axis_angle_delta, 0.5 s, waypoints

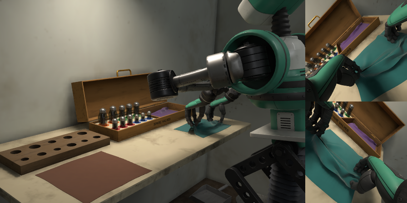R 423 -235 796, 1 2 -100, 97 24 2, 34, tips 15 23 124, 21 72 125, 4 72 125, -12 73 122, -28 75 109. L 414 -46 822, 2 0 -100, -100 8 -2, 0, tips 16 -44 122, 26 -52 126, 4 -52 125, -12 -47 122, -27 -49 109. Base. Camera -335 1065 1209, 66 -72 -21, -73 -68 2

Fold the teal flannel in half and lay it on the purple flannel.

right position: -0.1 -0.1 0.0; rotation: 0.51 -0.30 -0.81 0.2; gripper: 2.4; thumb: 0.0 0.4 0.1; index: 0.0 -0.4 0.0; middle: 0.0 -0.6 0.0; ring: 0.0 -0.5 0.0; little: 0.0 -0.5 0.0
left position: 0.0 0.0 0.1; rotation: -0.53 0.08 0.84 0.5; thumb: 0.2 -1.8 -0.9; index: -0.7 1.4 -0.7; middle: 0.1 0.7 -0.3; ring: 0.0 0.0 0.0; little: -0.1 -0.1 0.0
base: 0.0 0.0 0.0
